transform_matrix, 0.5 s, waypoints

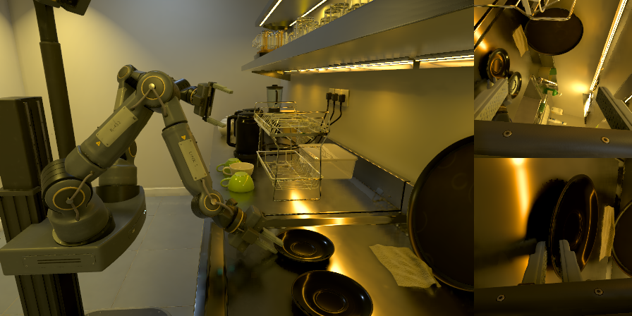R 604 -246 7, 81 4 -59, 59 3 81, 15. L 480 77 342, 76 -60 -27, 21 -17 96, 110. Camera 462 -937 446, 5 96 -27, 100 -6 -1
right matrix: -0.053 0.589 0.806 0.604 0.999 0.031 0.043 -0.246 0.001 0.808 -0.590 0.007; gripper: 0.015
left matrix: 0.619 0.209 0.757 0.480 0.786 -0.167 -0.596 0.077 0.003 0.964 -0.267 0.342; gripper: 0.110

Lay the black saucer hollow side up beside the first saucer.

right matrix: -0.053 0.593 0.803 0.574 0.999 0.031 0.043 -0.247 0.001 0.805 -0.594 0.055
left matrix: 0.619 0.209 0.758 0.479 0.786 -0.168 -0.595 0.077 0.003 0.964 -0.268 0.343
